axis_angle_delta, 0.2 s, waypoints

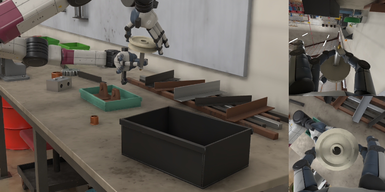R 720 -54 278, 25 44 -86, 61 -77 -21, 102, tips 0 -61 145, 23 82 144, 0 59 147, -23 77 145. L 718 -25 194, 0 -100 6, 100 0 -1, 11, tips 0 19 144, 23 -89 140, 0 -10 145, -23 -82 144. Camera -52 -1378 470, 49 84 -25, 86 -50 1

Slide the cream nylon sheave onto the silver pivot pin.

right position: -0.1 -0.1 0.1; rotation: 0.42 -0.79 -0.46 0.1; gripper: 8.8; thumb: 0.0 3.0 0.0; index: 0.0 0.0 0.0; middle: 0.0 -4.7 -0.5
left position: 0.0 0.0 0.1; gripper: 0.0; thumb: 0.0 -2.1 -0.9; index: 0.0 -0.1 0.0; middle: 0.0 3.6 -2.5; ring: 0.0 0.0 0.0
